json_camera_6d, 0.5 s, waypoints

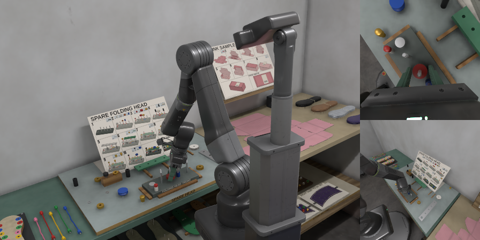R -42 244 1574, -28 89 36, -5 -39 92, 45. Base. Camera 1699, -7 -92 -39
{"arm": {"position": [-0.042, 0.244, 1.574], "rotation": [-0.958, -0.238, -0.157, -0.054, -0.389, 0.920], "gripper": 0.045}, "base": [0.000, 0.000, 0.000]}

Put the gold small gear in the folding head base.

{"arm": {"position": [-0.008, 0.196, 1.578], "rotation": [-0.971, -0.183, -0.153, -0.072, -0.386, 0.920], "gripper": 0.045}, "base": [0.000, 0.000, 0.000]}
